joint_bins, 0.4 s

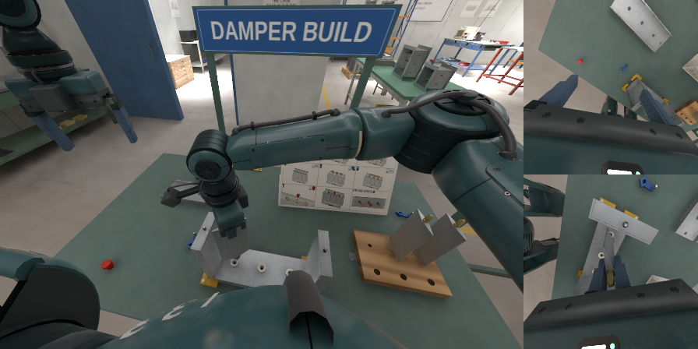R joints 100 -8 -97 96 99 -81 -24, 308 127 212, 1 -1 -100, 81 58 0, 13. L joints 149 76 -124 106 109 -109 54, 361 408 383, 0 0 -100, 43 -90 0, 110. Torso joints 479. Base. Head 11 42. Camera 111 16 574, 73 14 -67, 19 -98 0

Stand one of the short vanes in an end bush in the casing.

126 122 126 124 128 128 133 0 128 128 128 128 128 128 128 255 128 128 128 128 128 128
